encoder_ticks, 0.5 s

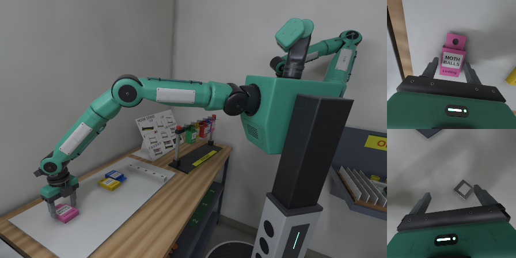R joints 155 34 -121 138 -69 114 -94, 362 -284 552, 25 -78 -57, 25 63 -74, 110. L joints 16 95 -102 55 -6 40 -35, 76 907 41, 0 0 -100, 78 -63 0, 65. Torso joints 794. Base. Camera -608 605 608, 91 -27 -31, -25 -96 9
3816,2432,673,3616,1260,3345,977,110,2225,3132,891,2672,1977,2506,1649,65,794,0,0,2048

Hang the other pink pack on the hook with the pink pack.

3816,2432,673,3616,1260,3345,977,110,2222,3112,884,2654,1994,2504,1639,65,794,0,0,2048
